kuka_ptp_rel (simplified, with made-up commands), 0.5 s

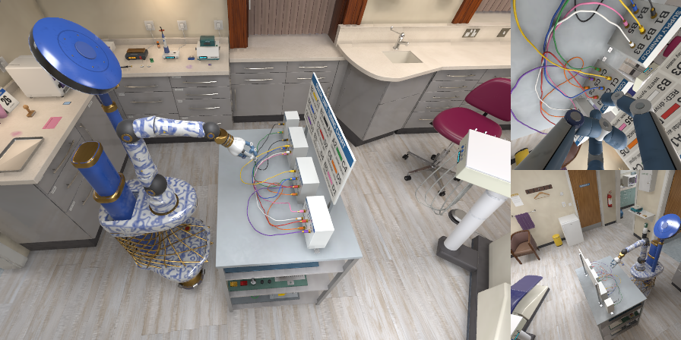R joints 15 -8 17 107 2 35 0, 557 24 1119, 72 1 -69, 69 2 72, 26, tips 0 29 102, 15 8 146, -15 8 146. Torso joints 410. Base. Camera 496 -793 1968, 6 65 -75, 100 -7 2

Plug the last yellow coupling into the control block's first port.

PTP_REL {A1 -1.98, A2 -14.21, A3 -4.50, A4 4.62, A5 4.80, A6 10.00, A7 -3.79}
GRIP(26.8)
